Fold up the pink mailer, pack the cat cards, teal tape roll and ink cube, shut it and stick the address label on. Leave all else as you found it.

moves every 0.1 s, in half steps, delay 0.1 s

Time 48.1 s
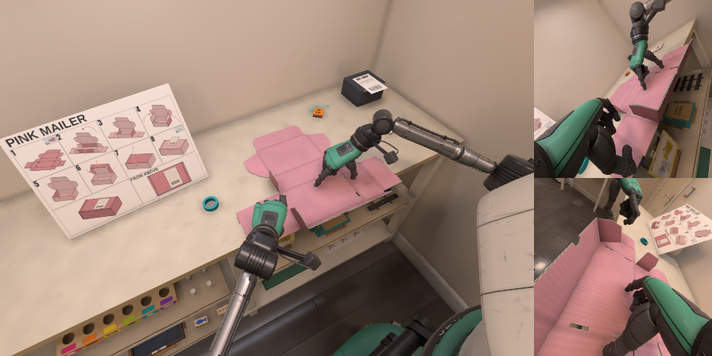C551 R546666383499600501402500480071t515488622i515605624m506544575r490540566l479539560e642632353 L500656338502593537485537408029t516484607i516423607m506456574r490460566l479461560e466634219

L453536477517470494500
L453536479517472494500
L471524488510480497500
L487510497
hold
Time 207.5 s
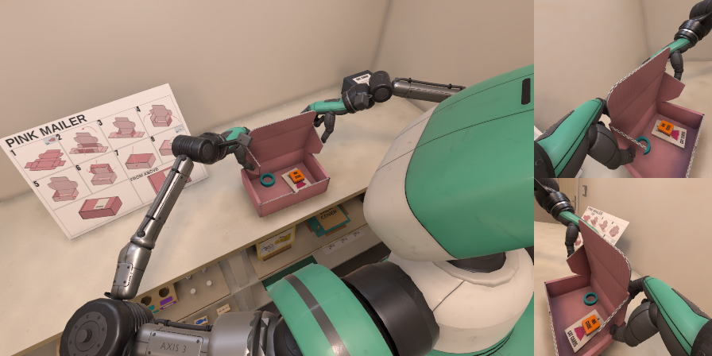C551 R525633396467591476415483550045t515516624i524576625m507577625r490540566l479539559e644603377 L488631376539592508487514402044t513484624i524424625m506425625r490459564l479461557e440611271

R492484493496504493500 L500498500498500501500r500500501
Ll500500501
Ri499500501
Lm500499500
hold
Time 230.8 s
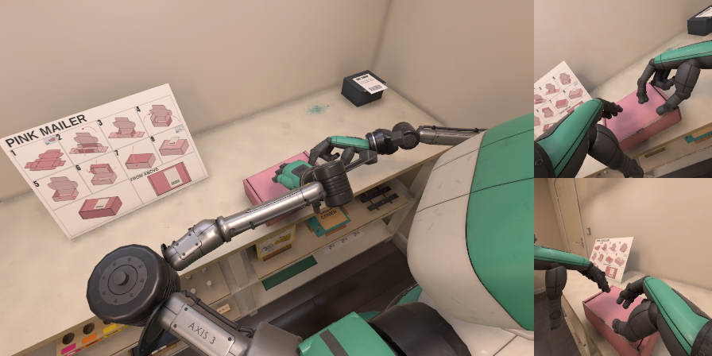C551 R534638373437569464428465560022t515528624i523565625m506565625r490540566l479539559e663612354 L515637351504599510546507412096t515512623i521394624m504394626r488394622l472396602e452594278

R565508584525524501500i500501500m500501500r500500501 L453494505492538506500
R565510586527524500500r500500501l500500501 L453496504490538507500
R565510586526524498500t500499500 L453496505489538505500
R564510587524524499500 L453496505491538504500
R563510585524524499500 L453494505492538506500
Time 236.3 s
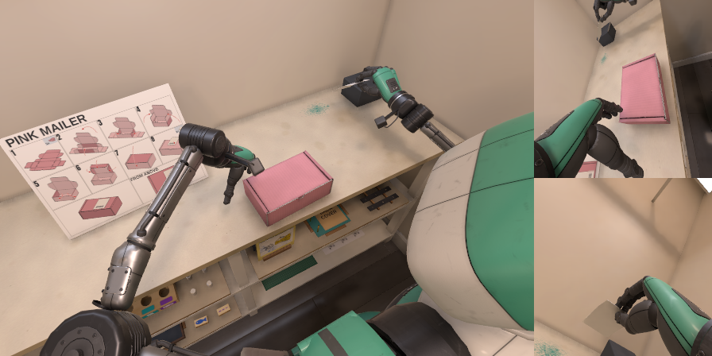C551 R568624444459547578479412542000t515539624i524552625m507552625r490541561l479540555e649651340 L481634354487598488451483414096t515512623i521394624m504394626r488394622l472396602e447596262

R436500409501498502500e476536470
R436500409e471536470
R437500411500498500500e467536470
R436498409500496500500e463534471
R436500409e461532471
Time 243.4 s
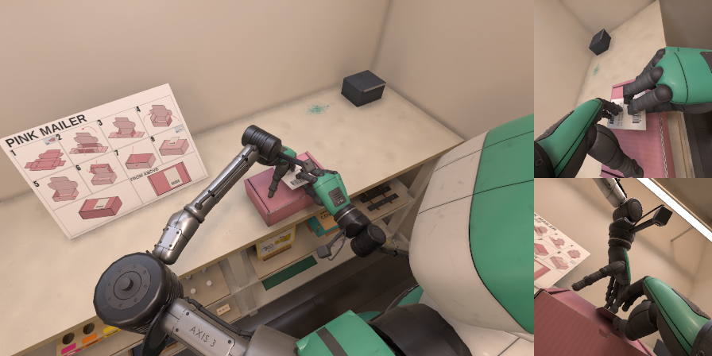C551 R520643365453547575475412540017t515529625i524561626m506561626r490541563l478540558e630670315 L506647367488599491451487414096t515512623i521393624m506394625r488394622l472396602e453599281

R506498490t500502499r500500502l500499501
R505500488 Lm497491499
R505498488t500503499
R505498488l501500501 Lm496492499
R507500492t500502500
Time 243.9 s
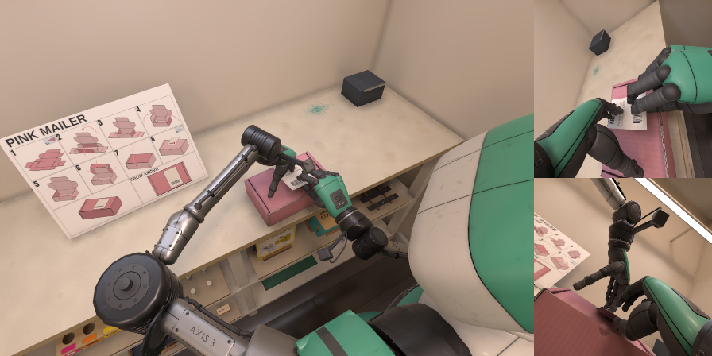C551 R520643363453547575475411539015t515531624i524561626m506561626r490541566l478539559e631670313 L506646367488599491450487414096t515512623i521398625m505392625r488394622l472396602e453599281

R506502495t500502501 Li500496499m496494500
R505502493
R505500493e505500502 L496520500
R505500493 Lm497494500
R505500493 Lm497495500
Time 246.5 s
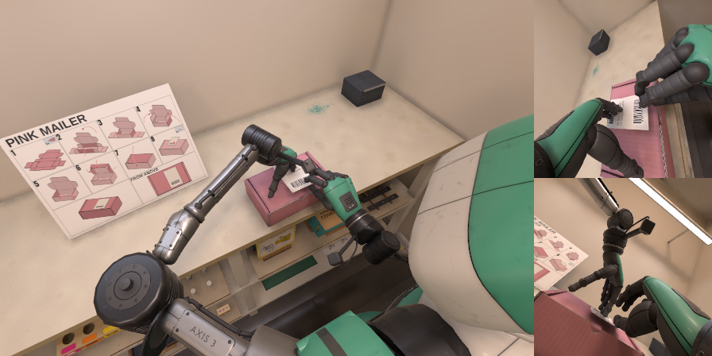C551 R527637363453547575475412540013t515533625i524561626m506561626r490541566l479539560e636669314 L506646367488599489450485415096t515512623i521394624m502391626r488394622l472396602e453598281

R537452578t500487500i500513500m500513500 L506466490
R527460589t500483500i500516500m500516500e522472556 L516472474498500501500m502502500
R524466593t500482500i500517500m500517500e521468559 L525484461500502500500m502501499
R523468596t500482500i500517500m500517500e519466555 L528492453m502501499
R523470596t500482500i500517500m500517500e517468552 L529496454498502501500
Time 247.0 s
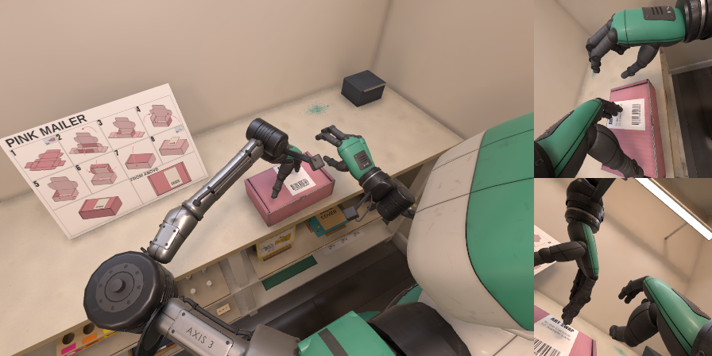C551 R535627385453547575475412540060t515509625i524585626m506585626r490541566l479539560e641663328 L510641359487598488450483415096t515512623i521394624m504394625r488394622l472396602e452595278

R524466597t500483500i500517500m500517500e516466550 L521504465
R523470589t500484498i500515498m500516499e514468545 L513518478
R515480557 L507526487
L504528494
R500500500 L502528495
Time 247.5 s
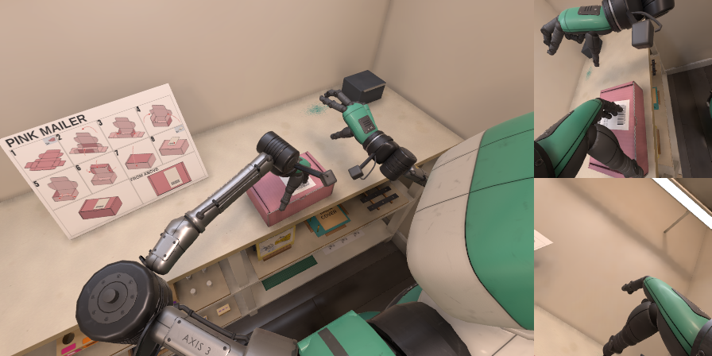C551 R540621403453547575475412540096t515488623i524602626m506606625r490541566l479539560e644656337 L513644354486598488450482415096t515512623i521394624m504394625r488394622l472396602e451596276

L502526495
L501518497
hold
hold
hold
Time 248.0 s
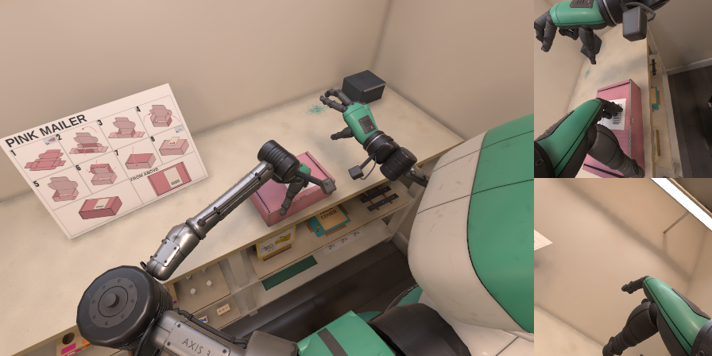C551 R540621402453547575475412540096t515488623i523601626m506606625r490541566l479539560e644656337 L513647353487599490450484415096t515512623i521394624m504394624r488394622l472396602e451598275

hold
Lm501499501
R500500500
Lm501498502
R500500500
R500500500
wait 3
Lm501497500
L502502499
L502482499
L495460498496500500500m501497500
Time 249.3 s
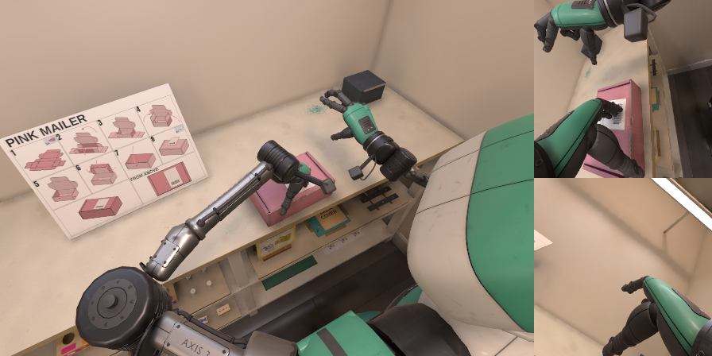C551 R539621402453547575475412540096t515488623i523601626m506606625r490541566l479539560e644656337 L514646353487599489450484415096t515512623i521394624m505392626r488394622l472396602e451597276

L479444493499498498500m500500499
L456448484502492495500m499502499
L427460474504488491500
L408470468505484488500e477498404
L400472465507484487500
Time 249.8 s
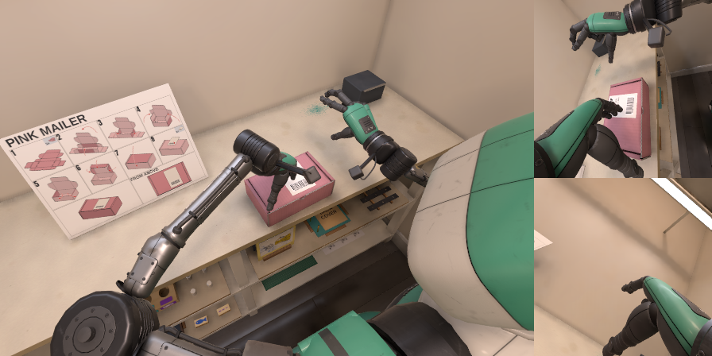C551 R540621402453547575475412540096t515488623i523601626m506606625r490541566l479539560e644656337 L500634349494599490456489411096t515512623i521394624m504394625r488394622l472396602e447595262

L402472464507484487500
L402474464505482488500
L402474466505482488500
L402474466505482488500
L416478471504486491500
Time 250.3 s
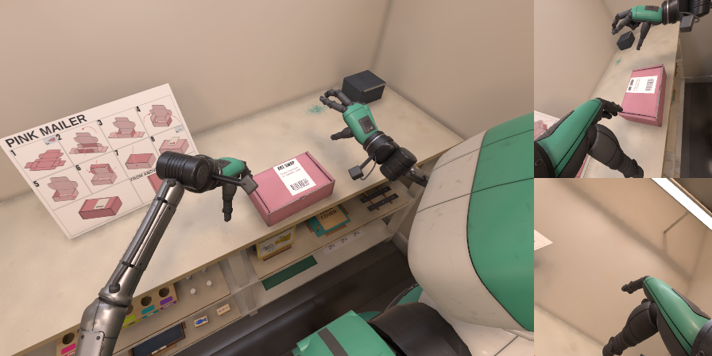C551 R539621402453547575475412540096t515488623i523601626m506606625r490541566l479539560e644656337 L475627341506600496469498405096t515512623i521394624m504394625r488394622l472396602e446597240

L453486481502492495500
hold
hold
hold
L500500500
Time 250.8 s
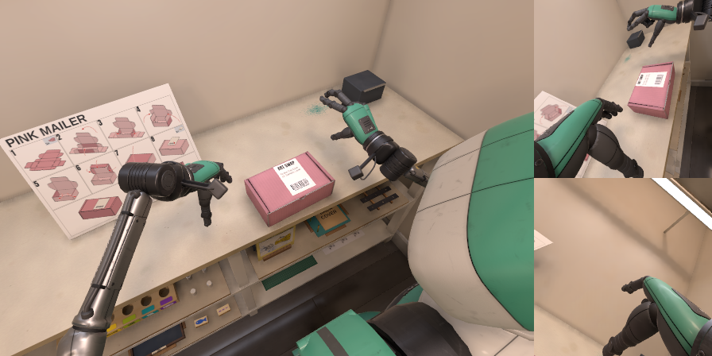C551 R540621402453547575475412540096t515488623i523601626m506606625r490541566l479539560e644656337 L470626339509600498473500404096t515512623i521394624m504394625r488394622l472396602e446597236

hold
hold
hold
hold
hold
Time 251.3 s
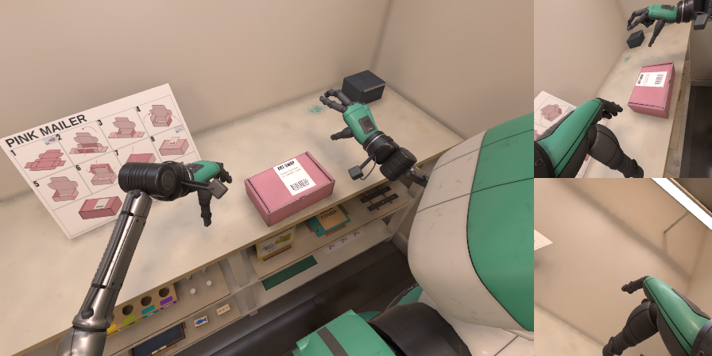C551 R539621402453547575475412540096t515488623i523601626m506606625r490541566l479539560e644656337 L469626339508600497473500404096t515512623i521394624m504394625r488394622l472396602e446597236

hold
hold
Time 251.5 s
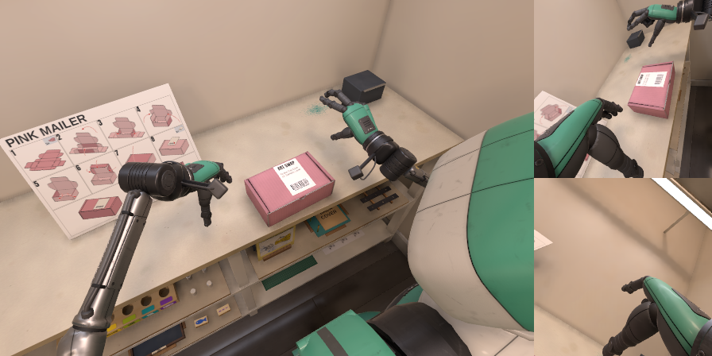C551 R539621402453547575475412540096t515488623i523601626m506606625r490541566l479539560e644656337 L469626339508600497473500404096t515512623i521394624m504394625r488394622l472396602e446597236

hold
hold
hold
hold
hold
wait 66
done
